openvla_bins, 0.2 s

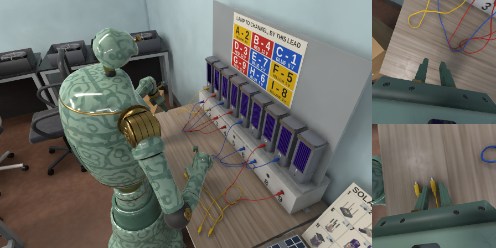R 39 248 1226, -17 40 90, 90 -31 31, 24. L -131 -94 1448, 38 58 72, 53 50 -68, 28. Base. Camera 981, -6 -78 -63

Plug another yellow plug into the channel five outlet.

128 130 131 128 128 128 55 128 128 128 128 128 128 65 128 128 128
